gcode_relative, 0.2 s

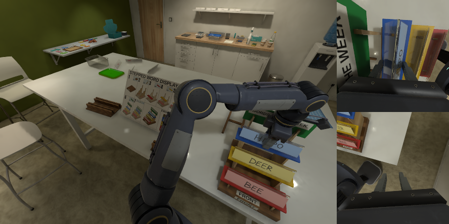R 447 -389 337, 23 20 -95, 65 -76 0, 34. L 546 91 180, 12 5 -99, -93 -34 -13, 54. Base. Head 51 40. Camera 26 65 616, 48 60 -65, 78 -62 0

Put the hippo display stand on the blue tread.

T2 G91 G1 X0.3 Y0.2 Z-3.1 A0.0 B0.0 C0.0 S50.9
